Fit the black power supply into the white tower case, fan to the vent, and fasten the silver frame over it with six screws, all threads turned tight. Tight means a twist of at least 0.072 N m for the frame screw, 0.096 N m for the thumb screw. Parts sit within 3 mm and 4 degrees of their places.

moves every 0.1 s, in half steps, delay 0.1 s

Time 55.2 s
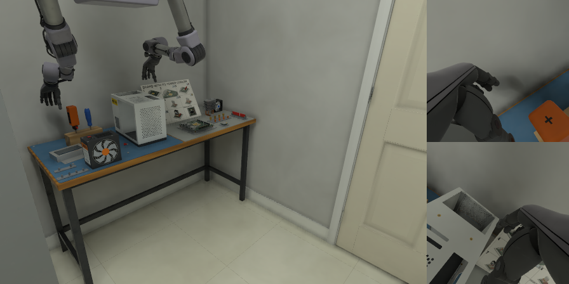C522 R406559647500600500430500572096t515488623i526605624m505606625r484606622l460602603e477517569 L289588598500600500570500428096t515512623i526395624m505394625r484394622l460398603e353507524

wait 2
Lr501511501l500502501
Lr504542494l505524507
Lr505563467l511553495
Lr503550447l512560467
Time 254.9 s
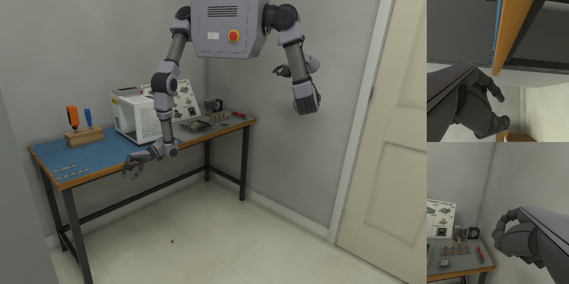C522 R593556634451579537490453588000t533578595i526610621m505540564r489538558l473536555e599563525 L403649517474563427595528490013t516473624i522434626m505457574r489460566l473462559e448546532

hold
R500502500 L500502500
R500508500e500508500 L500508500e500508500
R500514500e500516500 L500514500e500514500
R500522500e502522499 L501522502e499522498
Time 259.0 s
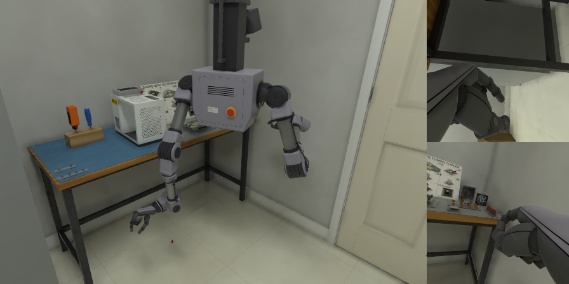C522 R593637634451579537490453588000t533578595i526610621m505540564r489538558l473536555e598644524 L403730517473563427595528489013t516473624i522434626m505457574r489460566l473462559e449628534

R500544500e500544500 L500544500e500544500
R500544500e500542500 L500542500e499542498
R500542500e500542500 L500542500e499542498
R500542500e500542500 L500542500e499542498
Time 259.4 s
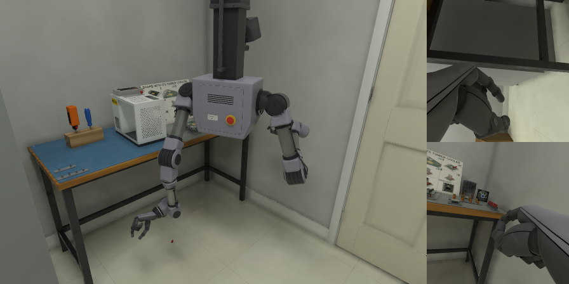C522 R593646634451579537490453588000t533578595i526610621m505540564r489538558l473536555e598653524 L403739517473563427595528489013t516473624i522434626m505457574r489460566l473462559e449637534

R500538500e502542501 L500538500e498538494
R500530500e507540502 L500530500e495530489
R500522500e505532503 L500522500e495524491
R500516500e502520501 L500516500e499516496
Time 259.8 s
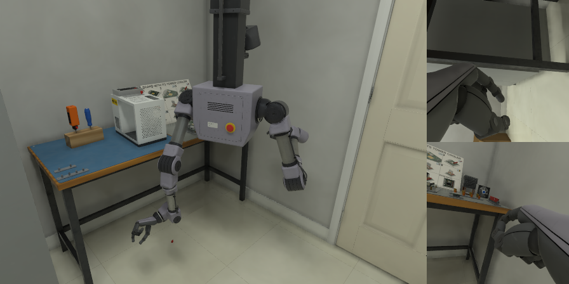C522 R593654634451579537490453588000t533578595i526610621m505540564r489538558l473536555e599661525 L403747517474563427595528490013t516473624i522434626m505457574r489460566l473462559e448644532

R500510500 L500510500
hold
hold
hold
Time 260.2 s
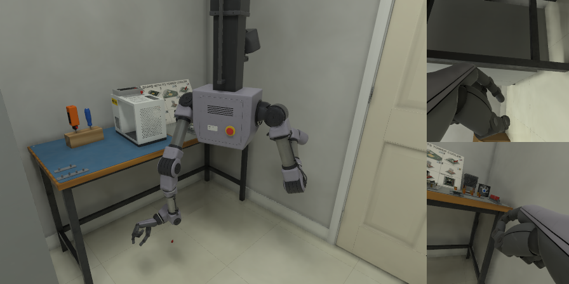C522 R593655634451579537490453588000t533578595i526610621m505540564r489538558l473536555e599662525 L403748517473563427595528489013t516473624i522434626m505457574r489460566l473462559e448645533

hold
R500506500e500506500 L500506500e500506500
R500518500e500518500 L500518500e500518500
R500532500e500532500 L500530500e500530500
R500544500e500540500 L500542500e501542502
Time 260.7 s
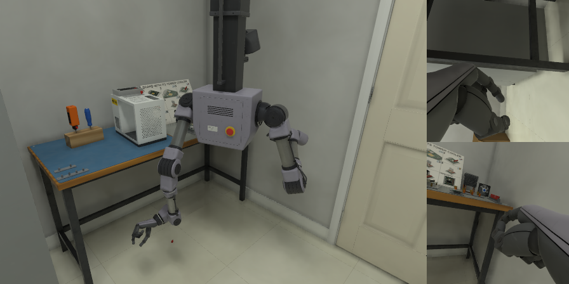C522 R593658634451579537490453588000t533578595i526610621m505540564r489538558l473536555e599666525 L403751517474563427595528489013t516473624i522434626m505457574r489460566l473462559e448649533

R500552500e498544499 L500552500e504552507
R500556500e495546497 L500556500e505556511
R501548502e498544499 L500550500e503548505
R500542500e500542500 L500544500e500542500
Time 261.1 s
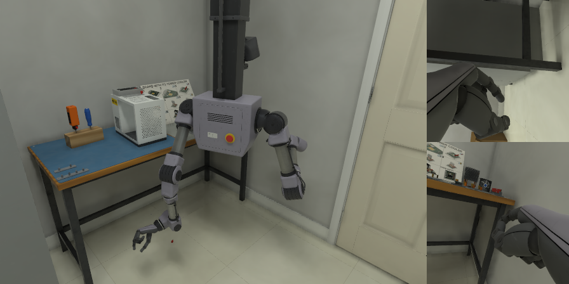C522 R593669634451579537490453588000t533578595i526610621m505540564r489538558l473536555e598675524 L403762517473563427595528489013t516473624i522434626m505457574r489460566l473462559e449659534

R500542500e500544500 L500544500e500544500
R500542500e502544499 L500540500e499542496
R500540500e502542501 L500540500e499540496
R500544500e500544500 L500544500e500544500
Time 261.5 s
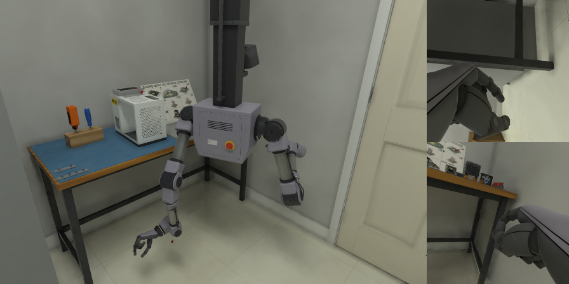C522 R593678634451579537490453588000t533578595i526610621m505540564r489538558l473536555e598684525 L403771517473563427595528489013t516473624i522434626m505457574r489460566l473462559e449668534

R500546500e500544500 L500546500e501546502
R500542500e500542500 L500542500e499542498
R500540500e500542500 L500540500e499542498
R500542500e500542500 L500542500e500542500
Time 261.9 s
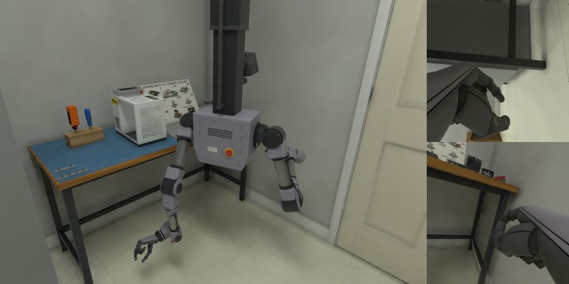C522 R593686634451579537490453588000t533578595i526610621m505540564r489538558l473536555e598693524 L403779517473563427595528489013t516473624i522434626m505457574r489460566l473462559e449677534

R500542500e500544500 L500544500e500544500
R500538500e502544501 L500538500e498540494
R500528500e507540502 L500528500e494530487
R500518500e505526503 L499516498e495518491
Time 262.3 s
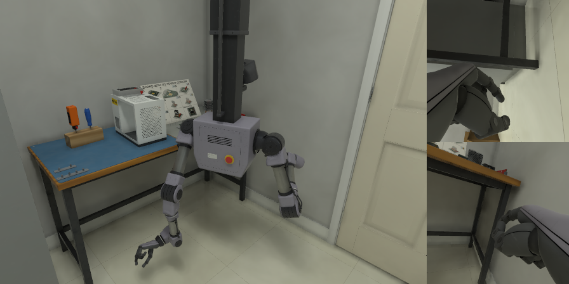C522 R593695634451579537490453588000t533578595i526610621m505540564r489538558l473536555e599702525 L403788517473563427595528489013t516473624i522434626m505457574r489460566l473462559e448685533

hold
hold
hold
L501502502
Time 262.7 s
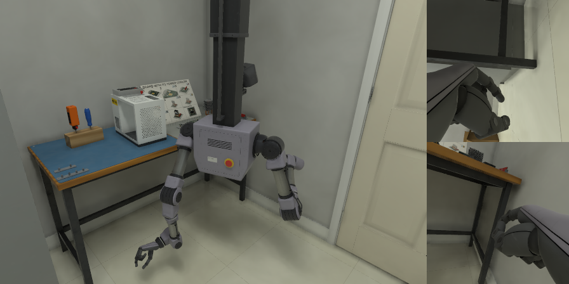C522 R593695634451579537490453588000t533578595i526610621m505540564r489538558l473536555e599703525 L403788517473563427595528490013t516473624i522434626m505457574r489460566l473462559e448686532

hold
L502504508502500499500
L507508519506500498500
L515516540512498497500
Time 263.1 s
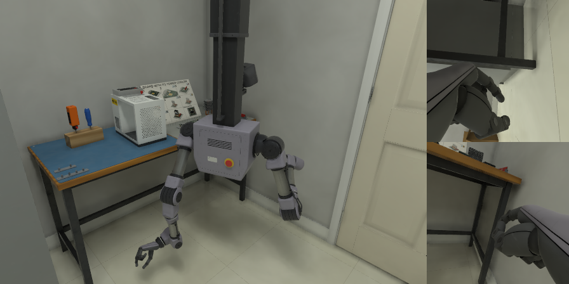C522 R593696634451579537490453588000t533578595i526610621m505540564r489538558l473536555e599703525 L404789519474565429596528490013t516473624i522434626m505457574r489460566l473462559e448686533

L520524561519498495500
L525532580525498493500
L528536590529498492500
L531538593529498492500
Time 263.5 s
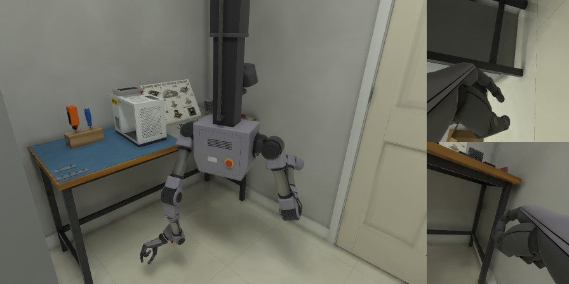C522 R593696634451579537490453588000t533578595i526610621m505540564r489538558l473536555e599703525 L409797536479578442597524497013t516473624i522434626m505457574r489460566l473462559e448688535

L531538595529498492500
L531536595529496492500
L532536597530496490500
L533532595528496490500
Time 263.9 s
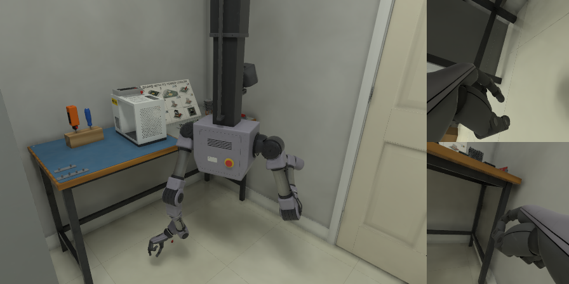C522 R593696634451579537490453588000t533578595i526610621m505540564r489538558l473536555e599703525 L415804554484588456598519503013t516473624i522434626m505457574r489460566l473462559e449693541

R500500500 L533530593528498490500
L536530596528496490500
L536530596528496490500
L534528597527496491500
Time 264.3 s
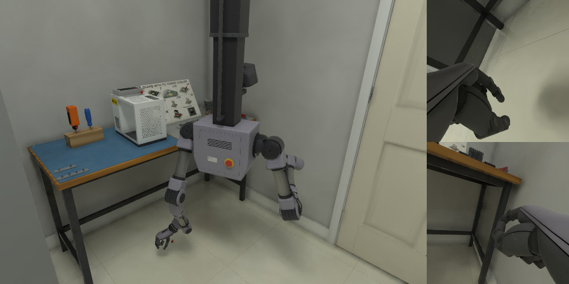C522 R593696634451579537490453588000t533578595i526610621m505540564r489538558l473536555e599703525 L422810575491596474599512509013t516473624i522434626m505457574r489460566l473462559e451697548

L534528598528496490500
L533526593527496491500
L531524585525496491500
L526520568519496493500
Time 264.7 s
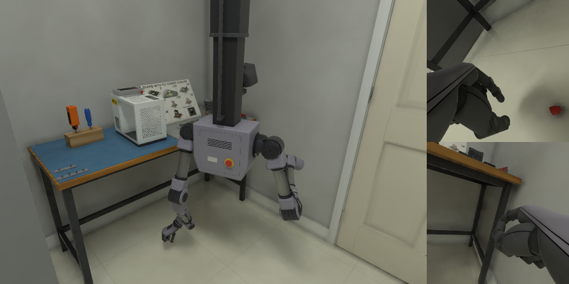C522 R593695634451579537490453588000t533578595i526610621m505540564r489538558l473536555e599703525 L430816597498600495599503513013t516473624i522434626m505457574r489460566l473462559e454702557

L518514545513498494500
L511506524507500496500
L503504512
L502502506502500499500
